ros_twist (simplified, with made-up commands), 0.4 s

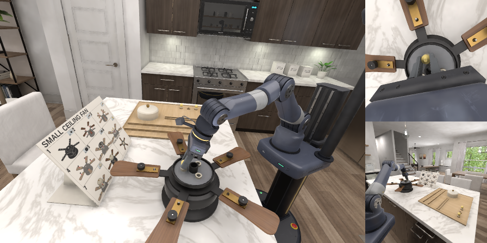R 750 71 170, 30 -16 -94, -47 -88 0, 20. Base. Camera 1001 517 614, -40 -78 -47, -90 42 7

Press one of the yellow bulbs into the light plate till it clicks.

twist: {linear: {x: 0.000, y: 0.000, z: 0.000}, angular: {x: 0.00, y: 0.00, z: 0.02}}
gripper: {position: 0.034}
cmd_vel: {linear: {x: 0.000, y: 0.000}, angular: {z: 0.000}}
